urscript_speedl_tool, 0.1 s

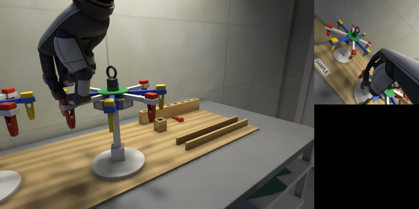R -182 112 391, -2 100 4, -78 -4 62, 3, tips 25 50 154, 27 83 156, 9 64 89, -14 62 79, -31 60 72. Base. Camera 329, 0 29 96, 100 2 0

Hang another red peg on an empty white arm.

speedl(in_tool([0.000, 0.000, 0.000, 0.00, 0.00, 0.00]), a=5)
rq_move(255)
set_thumb([-0.010, -0.040, 0.030])
set_index([0.000, 0.030, 0.020])
set_middle([0.000, 0.000, 0.000])
set_ring([0.000, 0.000, 0.000])
set_little([0.000, 0.000, 0.000])
set_base([0.000, 0.000, 0.00])
